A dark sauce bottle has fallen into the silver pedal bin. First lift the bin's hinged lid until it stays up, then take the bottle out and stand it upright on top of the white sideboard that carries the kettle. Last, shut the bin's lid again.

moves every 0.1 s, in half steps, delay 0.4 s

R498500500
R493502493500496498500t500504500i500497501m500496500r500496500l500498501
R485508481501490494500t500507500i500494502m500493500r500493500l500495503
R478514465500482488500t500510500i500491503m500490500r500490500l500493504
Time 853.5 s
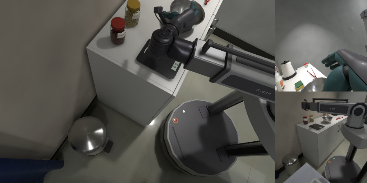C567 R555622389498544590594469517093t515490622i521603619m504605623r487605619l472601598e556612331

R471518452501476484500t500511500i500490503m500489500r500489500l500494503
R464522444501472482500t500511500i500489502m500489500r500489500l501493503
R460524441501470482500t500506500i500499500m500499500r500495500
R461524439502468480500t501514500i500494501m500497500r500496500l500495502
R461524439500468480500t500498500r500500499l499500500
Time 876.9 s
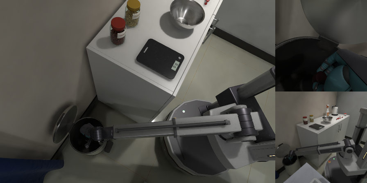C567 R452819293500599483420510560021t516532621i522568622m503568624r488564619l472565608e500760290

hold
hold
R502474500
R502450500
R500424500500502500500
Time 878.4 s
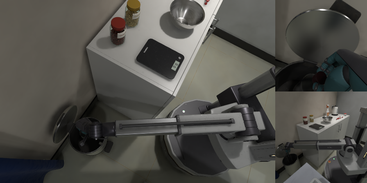C567 R452777293499599483424510564021t515531622i522567622m505568624r488564619l472565608e501724289

R517396528500506500500
R520398532500506500500
R524400535500506498500
R527402540500508498500
R530404546500510500500t504535482i498480494
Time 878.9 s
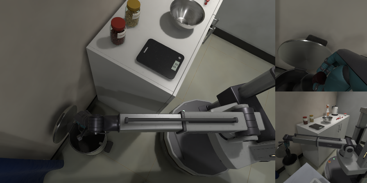C567 R455745298498599483428510568021t514531622i522567622m505568624r488564619l472565608e504694293

R531406549500510500500
R531408549500510498500
R533410551500510498500
R533408551502508498500
R533408551502508498500
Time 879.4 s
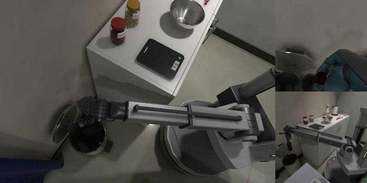C567 R462721309497599483433510573022t514531622i521567622m505568624r488564619l472565608e509676299

R533410551500508498500
R533410551500506498500
R533410551500506498500
R533410549500508500500t505534482m500480491
R533408551502508500500
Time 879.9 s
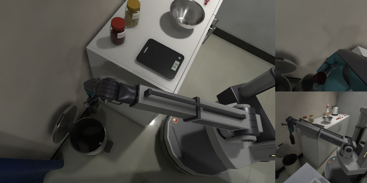C567 R471697323497599485440510579022t514531622i521567622m505568624r488564619l472565608e516655309

R531408551502508498500
R533410551500508498500
R533410549500506498500
R533410549502508498500
R531410551502508498500
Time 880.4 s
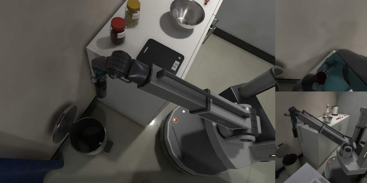C567 R480672337496599485445510583021t516531622i521568622m503567623r488564619l472565608e522634320

R532410553500508500500
R538420556500512500500
R543432563502514498500
R547450572502514498500
R548470577500516498500t502534483m502480491
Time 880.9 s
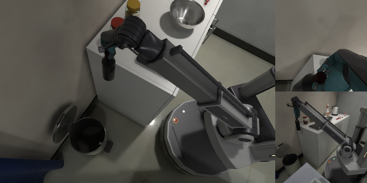C567 R490646353496599486452510587021t516531622i521568622m503567623r488564619l472565608e529608334

R544496570500514498500
R536518556502512498500
R521530530
R506530509
R500518500
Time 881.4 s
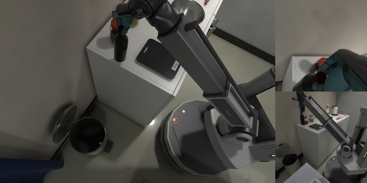C567 R503636373495599487465510593021t516531622i521568622m504567623r488564619l472565608e537599348

hold
hold
hold
hold
hold
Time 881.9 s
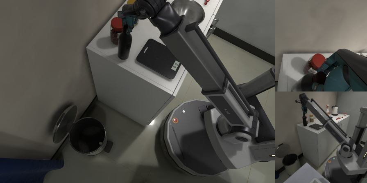C567 R505642377495599488468510594022t516531622i521568622m505567623r488564619l472565608e540605351

R498496498
hold
hold
hold
hold
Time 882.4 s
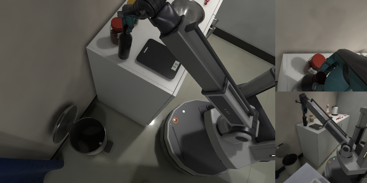C567 R505642377495599488468509594021t516531622i521568622m505567623r488564619l472565608e540605351

R498500498
R498506498
R500508500
R500506500
R500506498
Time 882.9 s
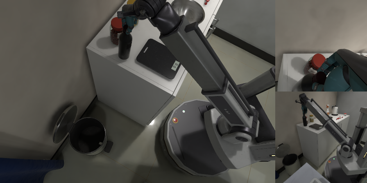C567 R505643377495599488468509594022t516531622i521568622m505567623r488564619l472565608e540605351

R500506498t501534483i499480494m500480490
R498506500
R498510500
R498496500
hold
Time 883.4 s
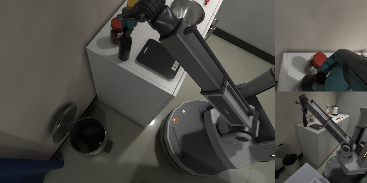C567 R505645377495599488468509594021t516531622i521567622m505567623r488564619l472565608e540608351

hold
R500496498
hold
hold
R498502500t500527488i500485496m501485493
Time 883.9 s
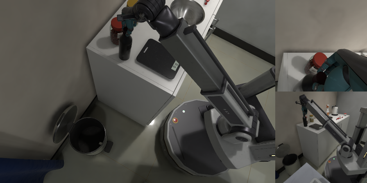C567 R505645377495599488468509594021t515531622i520567622m504567622r488564619l472565608e540608351

Rt500510497i500495499m500495498
R498502500t500499500i500501500m500501500
Rr500501500l500501500
Ri500501500m500501500r500502500l500502500
Rt500500499i500501500
Rt500498500i500503500m500503500r500504500l500504500
R498498498t500493499i500508500m501507500r500509500l501506500
R500480498t500487500i500512501m501511500r500512500l501509499
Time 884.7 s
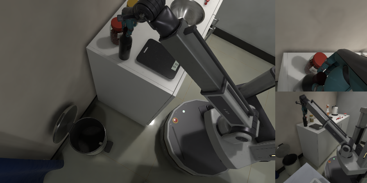C567 R505646377495599488468509594026t515528622i521569622m503569623r488565619l472567608e540608351

R496462497t500487500i500513500m501512500r500513500l500512499
R483454484502496500500t500488500i500513500m500511500r500512500l500511498
R464456466506492503500r500509500l499509498
R445474447509486506500i500504500m500503500l500506498
R430494431511482506500
R423508424511480508500i500498500m500499500
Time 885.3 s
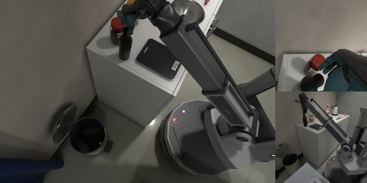C567 R504639376495599489467509594054t515514622i521585623m504583623r488580619l473580607e538602350

R423516424512480511500i500498500
R425526426513482509500i500497500
R426534429511482508500
R430540431511480508500
R433548434511480508500
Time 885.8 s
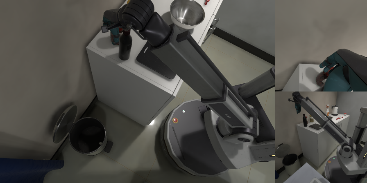C567 R488637360490599497453498588061t515511621i521588623m504585623r488585619l473586605e530601337

R435554438510482510500
R438562441510482510500
R444570444511482508500
R447574449509484506500
R450580452509486506500
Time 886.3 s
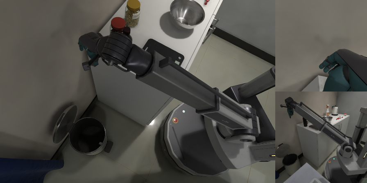C567 R466649339482598506438484577059t515510621i521585623m504585623r488586619l473586605e517617316

R454582454509486508500
R453586456509484508500
R455586459509486508500
R455586457507486505500
R455584459507486505500
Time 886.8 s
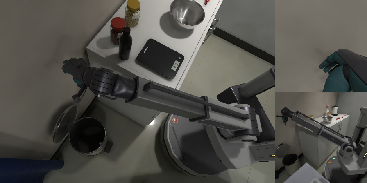C567 R452670325475596512428473564059t515510621i521585623m504585623r488586619l473586605e510639304

R455584459509486506500
R455584457509486508500
R455584457507486507500
R457582457507486505500
R462580464507488505500
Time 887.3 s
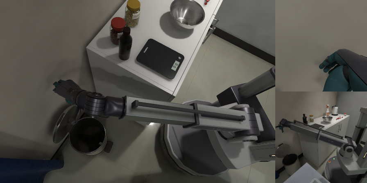C567 R440691315468593516423465553059t515510621i521585623m504585623r488586619l473586605e505658298

R471576472505490505500
R483562484504494503500
R493544493
R498522498
hold
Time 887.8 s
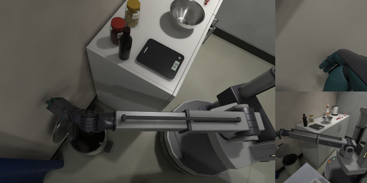C567 R428716303460590518419456539059t515510621i521585623m504585623r488586619l473586605e497685289

hold
hold
hold
hold
R500500502
hold
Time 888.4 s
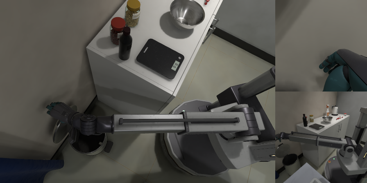C567 R427722302460590519419456538059t515510621i521585623m504585623r488586619l473586605e497691288

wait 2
R500504500
R500514500e500514502
R500528500e500528502
R500540500e500540502
R500546500e500546502
R500544500e500544502
R498536500e500536502
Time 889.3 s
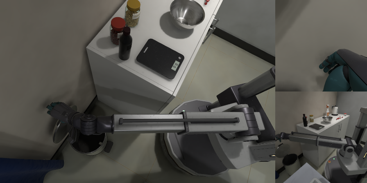C567 R427723302460590519419456538059t515510621i521585623m504585623r488586619l473586605e497692289

R498540500e500540502
R500544500e500544502
R500540500e502540502
R500538502e502538502
R500540500e502540502
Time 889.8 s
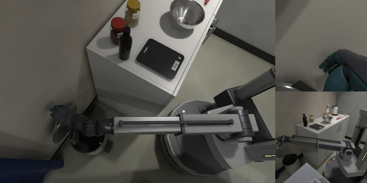C567 R427736302460590519419456538059t515510621i521585623m504585623r488586619l473586605e496706289

R500534500e502536500
R500522500e500524502
hold
hold
hold
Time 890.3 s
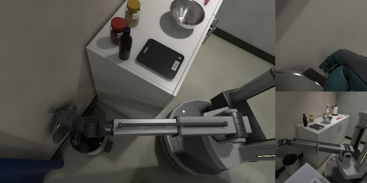C567 R427748302460590519419456538059t515510621i521585623m504585623r488586619l473586605e496717289

hold
hold
R518500491503498505500
R540502483504498509500
R564508476506500511500
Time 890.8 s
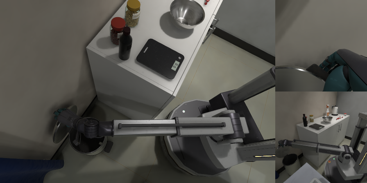C567 R427749302460590519419456538059t515510621i521585623m504585623r488586619l473586605e497718289

R577512470508500514500
R588522468506500513500i500499500
R590534468504500511500
R585550472504500509500
R579564472503500505500i501499500
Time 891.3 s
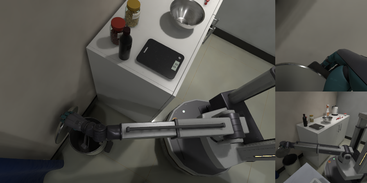C567 R440750297452585522423447535060t515510621i521586623m504585623r488586619l473586605e512723284

R572572475502500502500
R566578476502498502500
R557586478502498502500
R550590481503498505500i499500500
R546594482505498507500
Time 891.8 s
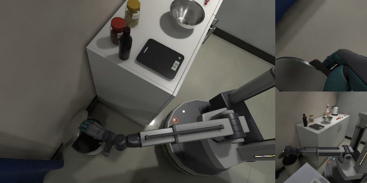C567 R463764290445580525427440533059t515510621i521585623m504585623r488586619l473586605e537739277

R542596484504498511500
R531588488506498513500
R524578490507498516500
R518556491505498515500
R514536492504498511500t500500501
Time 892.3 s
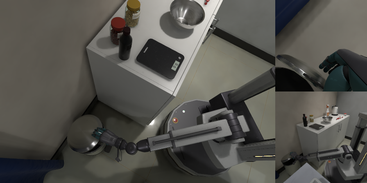C567 R477789284439574526431433529060t515510621i521585623m504585623r488586619l473586605e552763273

R507522497
R502514500
R500510500t499501500
R500506500500500500500t499502500
R500506500
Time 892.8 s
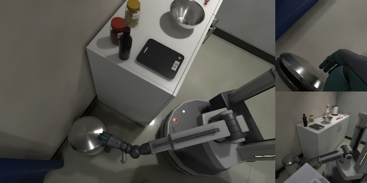C567 R481803282430565529439424524061t515509622i521585623m504585623r488586619l473586605e557780271

R500506500
R500506500t500502499
R498506502
R498506502
R500506500
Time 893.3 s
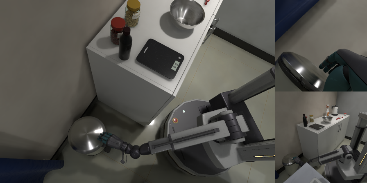C567 R482805282430565529439424524060t515509622i521585623m504585623r488586619l473586605e557782271

R500506500
R500506500t500499500
hold
R500502500
hold
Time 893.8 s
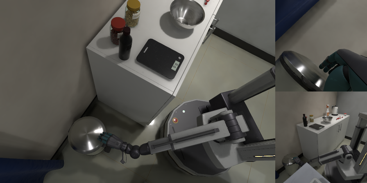C567 R482806282430565528439424524059t515511621i521585623m504585623r488586619l473586605e557784271

hold
hold
hold
R500502500
hold
R498502500
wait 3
R515498497499500496500t500496500i500504500m500504500r500504500l499504499
R528492491497500493500t500493500i500507499m500508500r500507500l499507498
R531470490496500489500t500490500i500510498m500511500r500510500l499508497
R524448490494500487500t500489500i500510498m500511500r500508500l500508496
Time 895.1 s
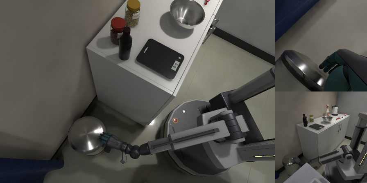C567 R482807282430565528439424524060t515510622i521585623m504585623r488586619l473586605e556784271

R516426493493500484500t500488500i500511497m500511500r500512500l500508496
R509414498493500484500t500490500i500509497m500510500r500508501l500507496
R504416499494500487500
R502426498496500489500r500504499
R502444498496500491500
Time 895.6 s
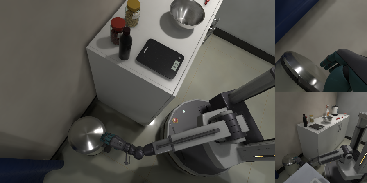C567 R488799280436573526433431527083t515499622i521596621m504597623r487596620l472595602e563770270

R502462500497500493500r500502499
R500482502
hold
hold
hold
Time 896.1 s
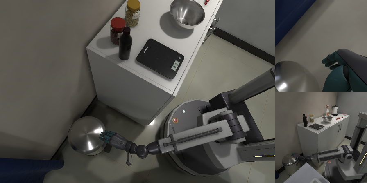C567 R490780279445581522425441530093t515491622i521604619m504605623r487605619l472601599e563750271

hold
hold
hold
hold
hold
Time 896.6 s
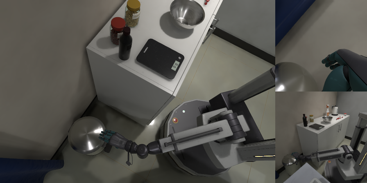C567 R490778279446581522425441530093t515491622i521604619m504605623r487605619l472601599e563749271

hold
hold
hold
hold
hold
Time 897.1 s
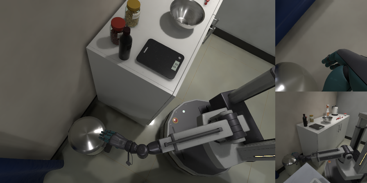C567 R490778279445581522425441530093t515491622i521604619m504605623r487605619l472601599e563750271

done
